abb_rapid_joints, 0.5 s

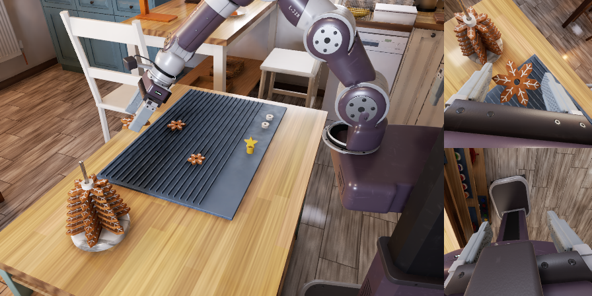R joints -21 -11 11 138 0 42 21, 256 -111 274, 0 0 -100, 0 -100 0, 94. L joints 78 36 4 96 -63 26 -87, 93 737 243, -27 55 -79, 89 45 1, 82. Torso joints 738. Base. Camera -619 405 693, 80 11 -59, 14 -99 1
T_ROB_R: MoveAbsJ [-21.3,-11.3,11.4,138.0,0.1,41.9,21.2], vmax, fine, tool0;
T_ROB_R: g_MoveTo 94.0;
T_ROB_L: MoveAbsJ [77.6,35.7,3.8,96.5,-62.5,25.5,-87.0], vmax, fine, tool0;
T_ROB_L: g_MoveTo 81.6;
Set_torso [738.1];
Set_base [0.0,0.0,0.0];

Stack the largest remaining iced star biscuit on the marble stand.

T_ROB_L: MoveAbsJ [89.5,47.1,-3.5,80.4,-44.9,32.0,-108.1], vmax, fine, tool0;
T_ROB_L: g_MoveTo 78.2;
